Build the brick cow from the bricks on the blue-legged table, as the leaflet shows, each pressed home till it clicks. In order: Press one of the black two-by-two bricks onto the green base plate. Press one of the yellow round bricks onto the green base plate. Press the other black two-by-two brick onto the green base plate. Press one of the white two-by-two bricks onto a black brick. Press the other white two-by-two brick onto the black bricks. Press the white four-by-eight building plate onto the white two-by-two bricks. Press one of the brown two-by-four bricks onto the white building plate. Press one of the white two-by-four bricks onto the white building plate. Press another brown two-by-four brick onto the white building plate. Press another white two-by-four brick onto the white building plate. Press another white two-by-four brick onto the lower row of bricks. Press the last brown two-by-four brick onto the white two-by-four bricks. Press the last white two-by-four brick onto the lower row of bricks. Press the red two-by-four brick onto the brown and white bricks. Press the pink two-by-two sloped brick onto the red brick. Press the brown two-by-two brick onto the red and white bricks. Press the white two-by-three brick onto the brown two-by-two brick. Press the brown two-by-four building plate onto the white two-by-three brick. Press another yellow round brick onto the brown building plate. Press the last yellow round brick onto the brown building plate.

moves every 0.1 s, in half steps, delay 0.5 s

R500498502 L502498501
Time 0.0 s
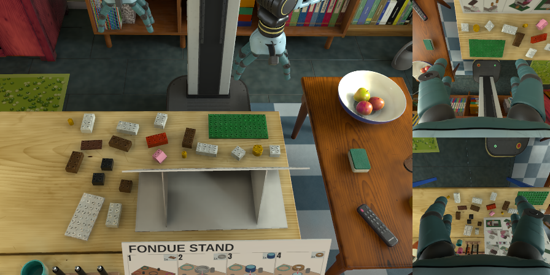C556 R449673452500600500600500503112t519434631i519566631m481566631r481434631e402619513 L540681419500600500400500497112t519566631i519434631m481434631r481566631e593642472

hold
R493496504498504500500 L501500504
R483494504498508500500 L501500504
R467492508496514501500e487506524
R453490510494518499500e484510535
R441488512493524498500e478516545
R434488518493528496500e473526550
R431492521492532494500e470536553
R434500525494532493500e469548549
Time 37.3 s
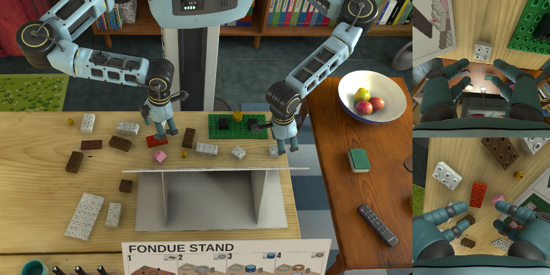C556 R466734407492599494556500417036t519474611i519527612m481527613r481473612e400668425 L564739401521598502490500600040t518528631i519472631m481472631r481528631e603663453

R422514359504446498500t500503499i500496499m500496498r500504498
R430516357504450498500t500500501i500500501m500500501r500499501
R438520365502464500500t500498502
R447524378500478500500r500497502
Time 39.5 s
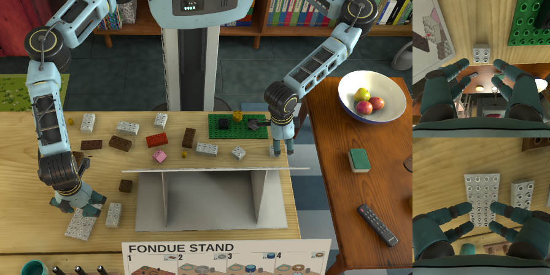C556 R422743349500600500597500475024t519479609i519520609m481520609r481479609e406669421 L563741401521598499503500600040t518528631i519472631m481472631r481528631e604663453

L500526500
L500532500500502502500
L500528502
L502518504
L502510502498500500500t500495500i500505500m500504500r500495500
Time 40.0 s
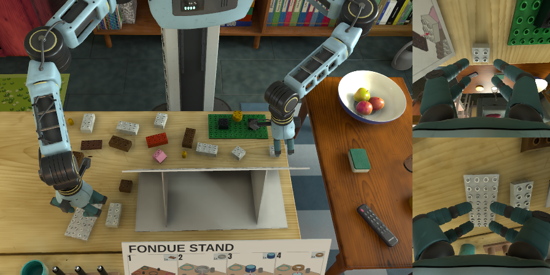C556 R423743349500600500597500475024t519479609i519520609m481520609r481479609e406669421 L564741401521598499503500600040t518528631i519472631m481472631r481528631e604663453

hold
L500502502t500495500i500505500m500504500r500495500
Lt500496500i500505500m500504500r500496500
Lt500498499i500503499m500502500r500497499
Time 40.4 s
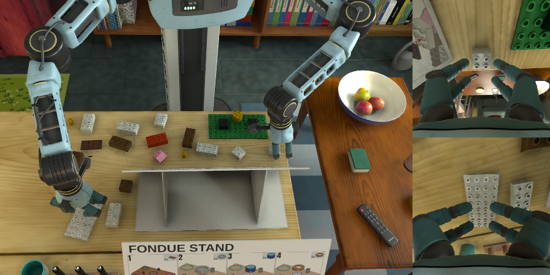C556 R423743349500600500597500475024t519479609i519520609m481520609r481479609e406669421 L564746401521598500504500600040t518528631i519472631m481472631r481528631e603666453

Lt500495499i500508498m500507499r500492498
Lt500493498i500510497m500508498r500490497
L502490502500498500500r500492498
L500478504500492500500t500493498i500511497m500506498r500494498
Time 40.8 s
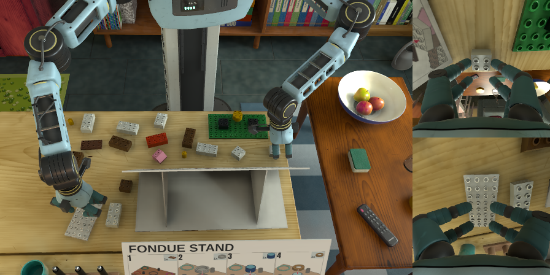C556 R423743349500600500597500475024t519479609i519520609m481520609r481479609e406669421 L564747401521598499504500600031t518523631i519476631m481476631r481523631e603666453

L493452514500466500500r500497499
L483430527500436500500
L466422551500408500500
L449430576500390500500e504482502
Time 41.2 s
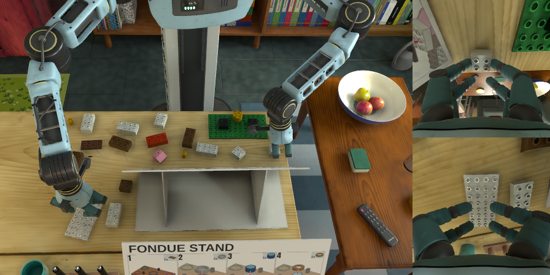C556 R423743349500600500597500475024t519479609i519520609m481520609r481479609e406669421 L564747401521598499504500600027t518521631i519478631m481483630r481515629e603666453

L438450595500382500500e508488506
L432470603502380500500
L436496601502378500500
L444516588502380502500
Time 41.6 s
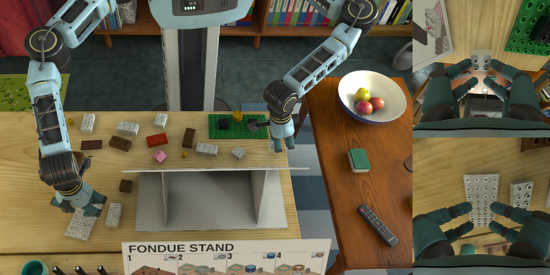C556 R423743349500600500597500475024t519479609i519520609m481520609r481479609e406669421 L562738404520598504480500598027t518521631i519478631m481487628r481511628e604664453

L461532566502390502500
L478540541502408502500
L489534522502440502500
L496522510
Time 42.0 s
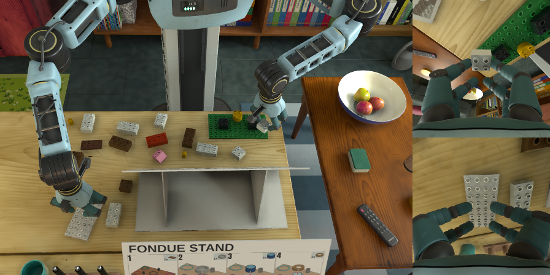C556 R423743349500600500597500475024t519479609i519520609m481520609r481479609e406669421 L551730419513598515423501563027t518521631i519478631m481487628r481511628e605662454

L498510504500488500500
hold
hold
L502500502
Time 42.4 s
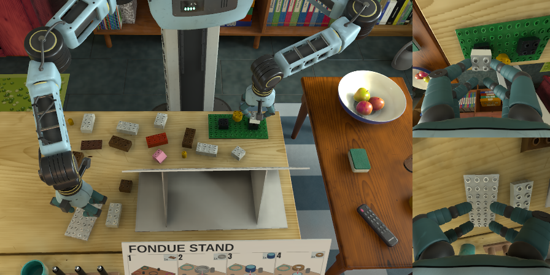C556 R423743349500600500597500475024t519479609i519520609m481520609r481479609e406669421 L544736430502598520400500507027t518521631i519478631m481487628r481511628e608666457

hold
hold
Lt500486495i500523491m500511495r500489495
L500502502t500475489i500537481m500525486r500475485
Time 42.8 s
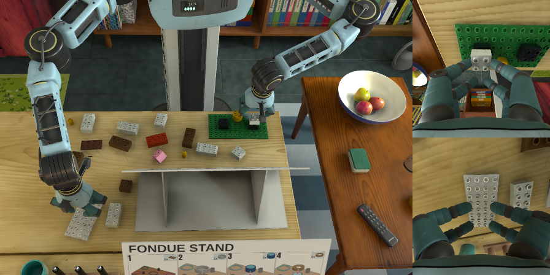C556 R423743349500600500597500475024t519479609i519520609m481520609r481479609e406669421 L544738430500598521400500498027t518521631i519478631m481487628r481511628e608668458

Lt500469484i500545471m500532478r500468477
Lm500526481r500474481
Lt501469484i500546470m500527481r500474481
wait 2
L500500504
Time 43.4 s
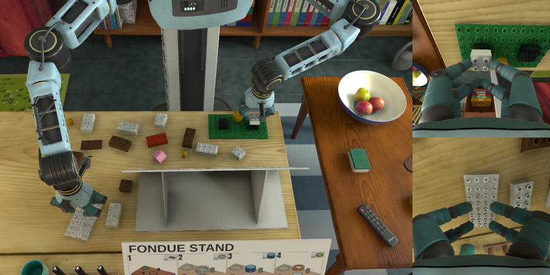C556 R423743349500600500597500475024t519479609i519520609m481520609r481479609e406669421 L544738430500598521400500498025t518520630i519479631m481494625r481504625e608668458

L500502504
L500504504500500498500
L500506502
L500506502
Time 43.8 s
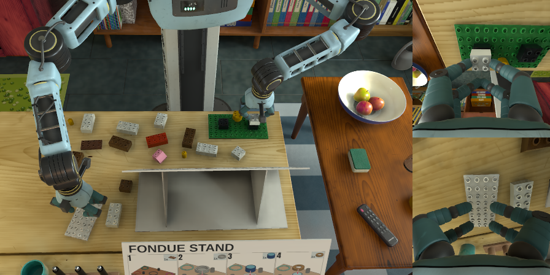C556 R423743349500600500597500475024t519479609i519520609m481520609r481479609e406669421 L544738430500598521400500498024t519519630i519479631m481494625r481504625e608668458

L500508502
L500510504
L502512504
L502516504
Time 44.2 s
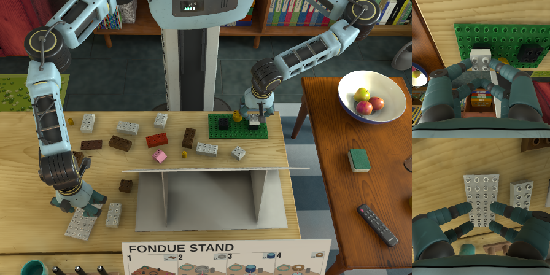C556 R423743349500600500597500475024t519479609i519520609m481520609r481479609e406669421 L544739430500598521400501498024t519519630i519479631m481494625r481504625e608668458

R502498502 L502520506
L502522506
L502524506
hold
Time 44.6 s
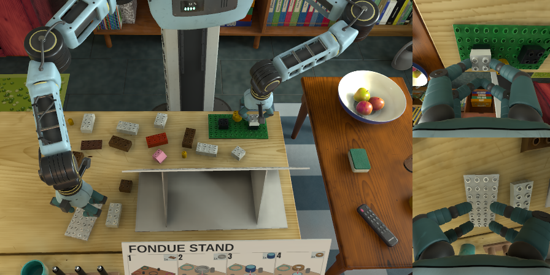C556 R423743349500600500597500475024t519479609i519520609m481520609r481479609e406669421 L544740430501598520400501498024t519519630i519479631m481494625r481504625e607669458

hold
L504522506
hold
hold
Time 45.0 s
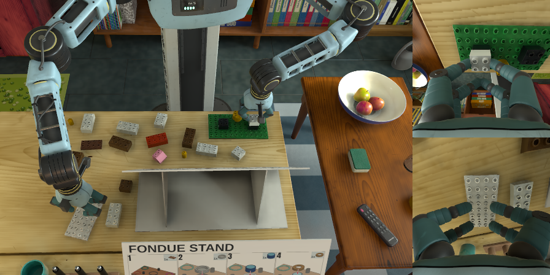C556 R423743349500600500597500475024t519479609i519520609m481520609r481479609e406669421 L544740430501598519400501498024t519519629i519479631m481494625r481504625e607669458

L504510504
L504498502
L504492502504504502500
L504490502504506502500
L502492504502506500500
L500498504
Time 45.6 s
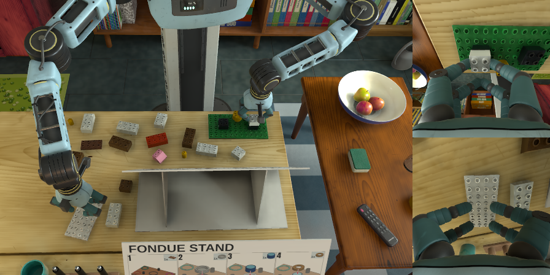C556 R423743349500600500597500475024t519479609i519520609m481520609r481479609e406669421 L543740430501598518400501498024t519518629i519478631m481494625r481504625e608669458

L500504504
L500508502
L500510502
L502512504
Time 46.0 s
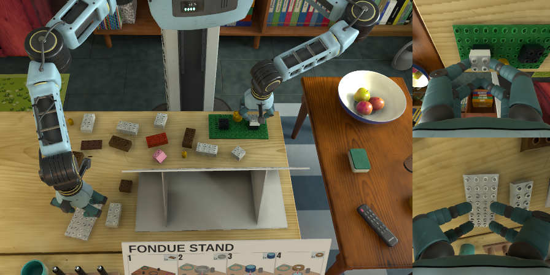C556 R423743349500600500597500475024t519479609i519520609m481520609r481479609e406669421 L544739430501598520400500500024t519518629i519478631m481494625r481504625e608669458

L502514506
L502518506
L502520506
L502518506
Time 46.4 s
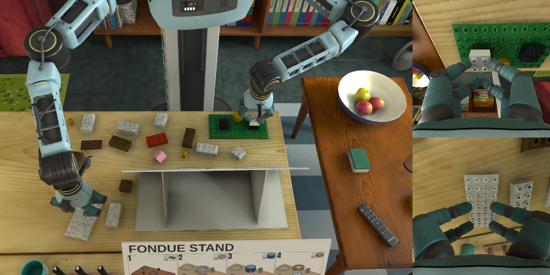C556 R423743349500600500597500475024t519479609i519520609m481520609r481479609e406669421 L544740430501598521400501501024t519518629i519478631m481494625r481504625e607669458

hold
hold
hold
L502510504
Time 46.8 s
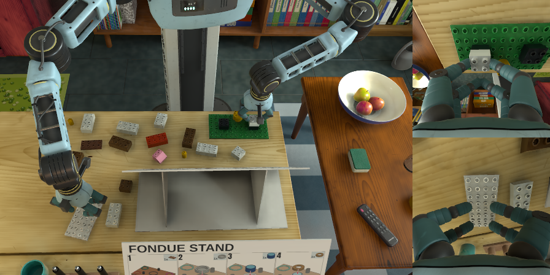C556 R423743349500600500597500475024t519479609i519520609m481520609r481479609e406669421 L544741431501598520400501502024t519518629i519478631m481494625r481504625e607669458

L502502502t499477490i500538480m500521486r500479486
Lt500492497i500514495m500508496r500492496
Lt500501500i500499500m500499500r500501500
Lt500503500i500497500m500497500r500503500
Lt500504500i500495500m500496500r500505500
Lt500508501i500493500m500486503r500515503
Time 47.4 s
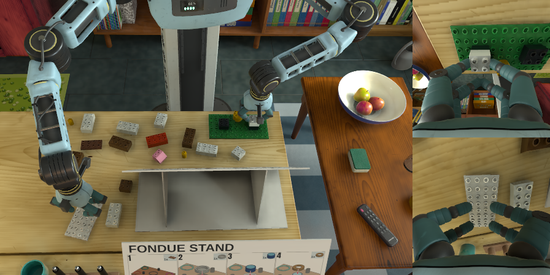C556 R423743349500600500597500475024t519479609i519520609m481520609r481479609e406669421 L544741431502598519400501502024t519518629i519478631m481494625r481504625e607669458

Lt500509501i500495500m500484504r500517504
Lt500504501i500499500m500485504r500516504
L500496502m500490503r500510503
L500488502500500502500r500506502
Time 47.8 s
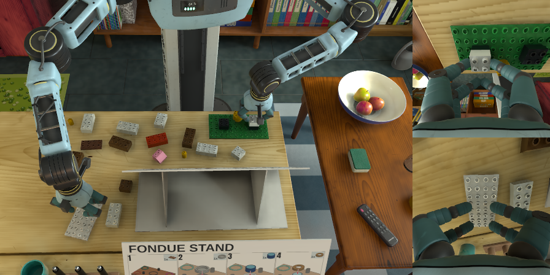C556 R423743349500600500597500475024t519479609i519520609m481520609r481479609e406669421 L544741430501598520400501501029t519521629i519476631m481492626r481506626e607669458

L500476498500496502500m500497501
L489454480500482502500m500498500r500502500
L476440457500464502500
L457452422500444500500r500501500e458482458
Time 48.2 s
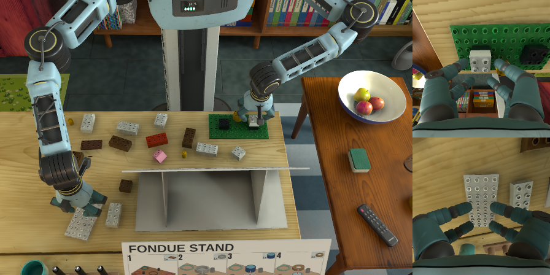C556 R423743349500600500597500475024t519479609i519520609m481520609r481479609e406669421 L544742431501598521400501501042t519529630i519471631m481478629r481521629e607670458

L441480394500430500500
L435508385498422500500
L439526392498418500500
L455538420498420500500
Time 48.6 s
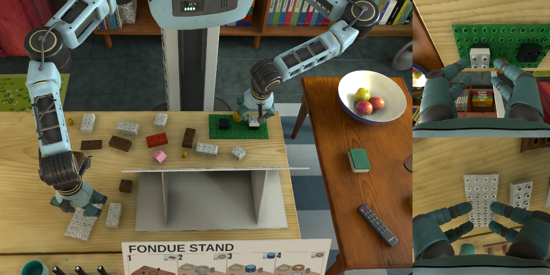C556 R423743349500600500597500475024t519479609i519520609m481520609r481479609e406669421 L543738430500598521400500498040t519528631i519472631m481473631r481527631e607668458

L470540447498426500500
L485532471496448500500
L495522488496470500500
hold
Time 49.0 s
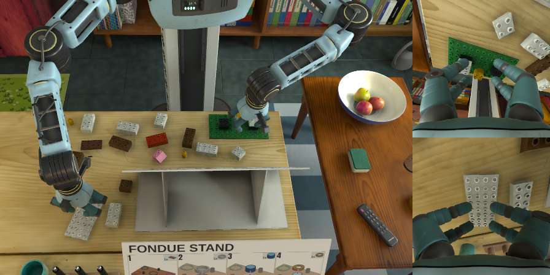C556 R423743349500600500597500475024t519479609i519520609m481520609r481479609e406669421 L534733414492598520408500462040t519528631i519472631m481472631r481528631e598667449

L500506502
hold
hold
L502500502
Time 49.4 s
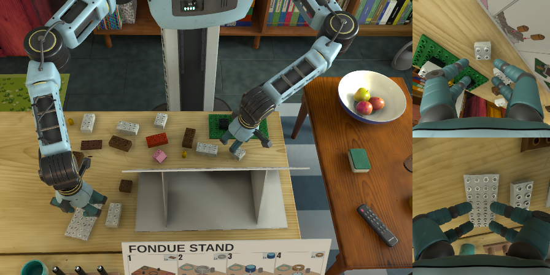C556 R423743349500600500597500475024t519479609i519520609m481520609r481479609e406669421 L528739402485598515432501427040t519528631i519472631m481472631r481528631e591671446

hold
hold
L502514504500502500500
L502526504500504500500
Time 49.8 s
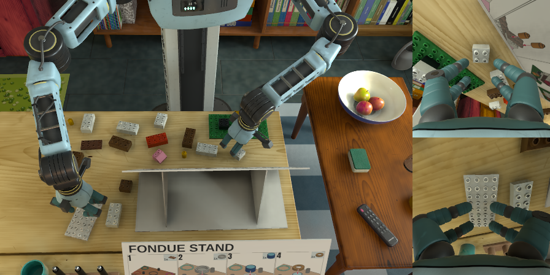C556 R423743349500600500597500475024t519479609i519520609m481520609r481479609e406669421 L527741401484598513436500423040t519528631i519472631m481472631r481528631e591672446

L500532504
L500526504
L500518504
L502510504t500496501i500505500m500505500r500495500
hold
L502502502t500496500i500505500r500495500
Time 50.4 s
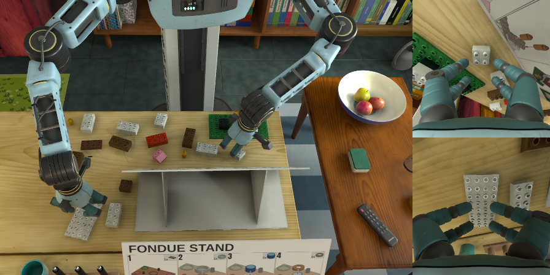C556 R423743349500600500597500475024t519479609i519520609m481520609r481479609e406669421 L528743401485598513435500424040t519528631i519472631m481472631r481528631e591673446

Li500502500r500498500
Lt500496499i500506499m500505499r500495499
Lt500497500i500503500m500503500r500498500
Lt500497499i500505499m500504499r500496499
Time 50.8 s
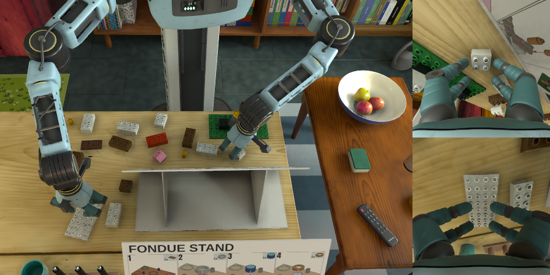C556 R423743349500600500597500475024t519479609i519520609m481520609r481479609e406669421 L527746402485598514434500425039t519527631i519472631m481473631r481527631e590674446

Lt500494499i500509498m500507498r500492498
L502496502t500494498i500510497m500507498
L502488502t500493498i500511497m500507498r500492498
L500476504500494502500i500511497m500505499
L495448516500478502500
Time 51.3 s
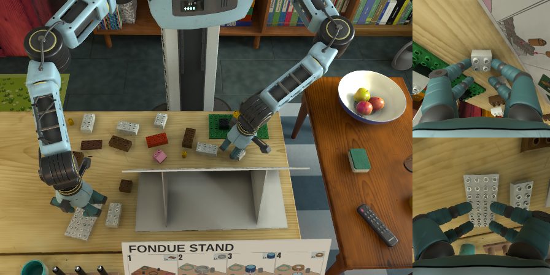C556 R423743349500600500597500475024t519479609i519520609m481520609r481479609e406669421 L527747402485598513434500425029t519523631i519478631m481479631r481521631e590674446

L485422535500460500500
L471416565500448500500
L456428594500440500500
L448462606500438500500
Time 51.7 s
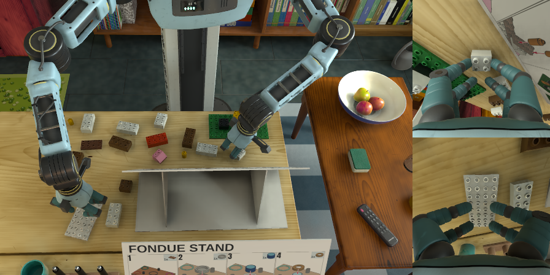C556 R423743349500600500597500475024t519479609i519520609m481520609r481479609e406669421 L528746402485598513434500425027t519522631i519478631m481486629r481514629e590674446

L450496604502438502500
L465526578502440502500
L478540549502446502500e502518506
L491536524502462502500
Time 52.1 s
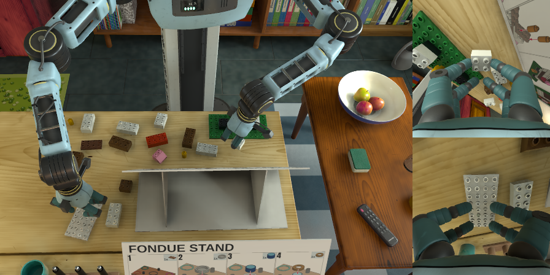C556 R423743349500600500597500475024t519479609i519520609m481520609r481479609e406669421 L525736406482598510450499414027t519521630i519478631m481489628r481511628e595670448

L497524512
hold
L500504504500498500500
hold
